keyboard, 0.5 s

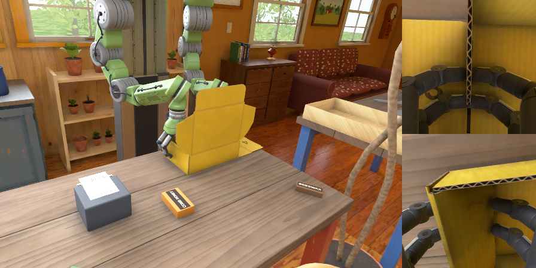R -61 505 921, 0 100 0, 85 0 52, 50, tips 18 -33 137, 18 32 137, -18 35 138, -18 -32 137. L 141 531 1028, 20 94 -27, -80 -1 -60, 0, tips 19 6 127, 18 -9 128, -18 -5 129, -18 5 129. Base. Camera 538, 3 41 91, 100 -7 0

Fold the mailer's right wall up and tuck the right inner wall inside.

R> d13 f9 s22 k2 q5 l2 x6 thumb 0 1 -1 index 0 -1 -1 middle 0 -1 -2 ring 0 1 -2
